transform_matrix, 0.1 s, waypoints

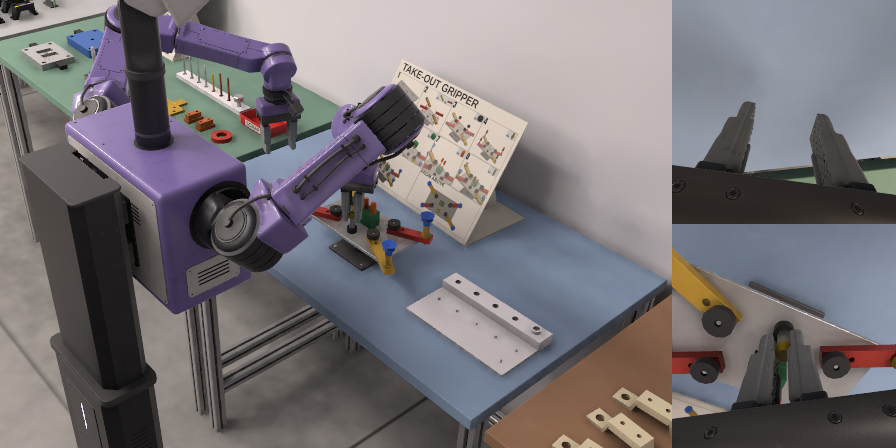R 446 -83 961, 0 0 -100, -55 83 0, 13. L 504 242 970, 0 0 -100, -94 34 0, 52. Base. Camera -562 -1171 1938, 55 62 -56, 75 -66 1
right matrix: -0.832 -0.554 0.004 0.446 -0.554 0.832 0.003 -0.083 -0.005 0.000 -1.000 0.961; gripper: 0.013
left matrix: -0.340 -0.941 0.003 0.504 -0.941 0.340 -0.001 0.242 0.000 -0.003 -1.000 0.970; gripper: 0.052
base: 0.000 0.000 0.000

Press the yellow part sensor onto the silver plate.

right matrix: -0.830 -0.558 0.000 0.447 -0.558 0.830 -0.004 -0.084 0.002 -0.003 -1.000 0.961; gripper: 0.000
left matrix: -0.343 -0.939 0.006 0.504 -0.939 0.343 0.000 0.242 -0.002 -0.005 -1.000 0.971
base: 0.000 0.000 0.001
